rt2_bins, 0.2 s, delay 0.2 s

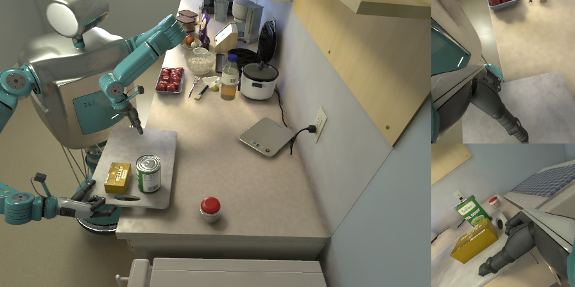R 549 -208 41, -19 93 -32, 98 17 -10, 65, tips 21 -17 121, 21 42 64, 3 83 125. L 362 47 48, 58 3 -81, 75 -40 52, 76, tips 17 29 116, 21 -42 63, 4 -82 126. Camera 1127 -384 760, -48 57 -67, 72 69 7

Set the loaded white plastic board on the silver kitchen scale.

0 133 145 135 129 123 124 122 128 128 128 128 128 128 128 128 128 134 146 135 133 129 126 59 128 128 128 128 128 128 132 131 127
